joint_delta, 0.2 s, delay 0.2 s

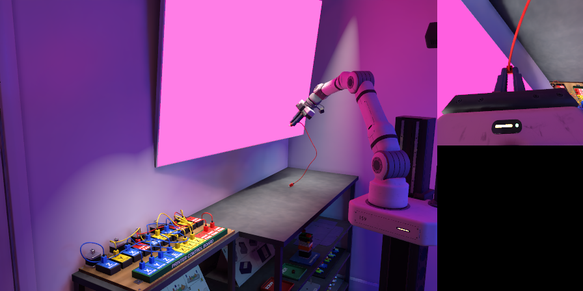R joints 121 33 71 41 60 60, -184 -658 394, 32 -56 -76, 37 81 -45, 11. Torso joints 557. Base. Camera 1583 672 654, -66 -73 -18, -74 67 0

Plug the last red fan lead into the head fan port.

R422408538404471518490
